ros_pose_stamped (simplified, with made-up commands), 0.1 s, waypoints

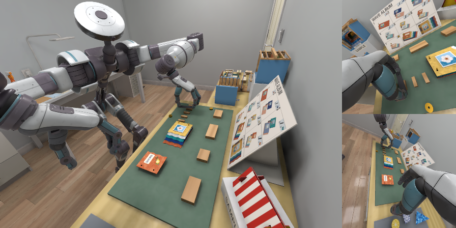R 697 -452 224, -1 0 -100, 34 94 -1, 77, tips 21 9 153, 30 107 155, 6 107 154. L 626 119 77, 1 0 -100, -93 -37 -1, 69, tips 21 -13 153, 30 -101 155, 6 -105 154. Camera 1048 -542 506, -54 65 -53, 80 60 -7
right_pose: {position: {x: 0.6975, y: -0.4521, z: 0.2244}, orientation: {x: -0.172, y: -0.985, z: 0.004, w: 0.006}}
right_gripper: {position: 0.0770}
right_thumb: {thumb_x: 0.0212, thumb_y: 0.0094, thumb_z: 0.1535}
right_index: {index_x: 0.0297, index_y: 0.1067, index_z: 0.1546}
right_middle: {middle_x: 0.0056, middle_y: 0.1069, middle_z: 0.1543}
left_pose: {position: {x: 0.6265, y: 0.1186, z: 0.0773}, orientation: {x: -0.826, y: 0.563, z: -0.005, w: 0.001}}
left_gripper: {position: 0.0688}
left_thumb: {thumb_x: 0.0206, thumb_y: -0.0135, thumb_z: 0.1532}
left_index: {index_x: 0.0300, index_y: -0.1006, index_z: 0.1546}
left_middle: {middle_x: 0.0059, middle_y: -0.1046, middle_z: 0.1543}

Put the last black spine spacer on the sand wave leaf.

right_pose: {position: {x: 0.6973, y: -0.4525, z: 0.2238}, orientation: {x: -0.175, y: -0.985, z: 0.003, w: 0.007}}
right_gripper: {position: 0.0773}
right_thumb: {thumb_x: 0.0212, thumb_y: 0.0091, thumb_z: 0.1535}
right_index: {index_x: 0.0298, index_y: 0.1062, index_z: 0.1547}
right_middle: {middle_x: 0.0056, middle_y: 0.1071, middle_z: 0.1543}
left_pose: {position: {x: 0.6400, y: 0.0853, z: 0.0941}, orientation: {x: -0.828, y: 0.561, z: -0.005, w: 0.001}}
left_gripper: {position: 0.0536}
left_thumb: {thumb_x: 0.0216, thumb_y: -0.0249, thumb_z: 0.1525}
left_index: {index_x: 0.0299, index_y: -0.0932, index_z: 0.1539}
left_middle: {middle_x: 0.0059, middle_y: -0.1009, middle_z: 0.1536}
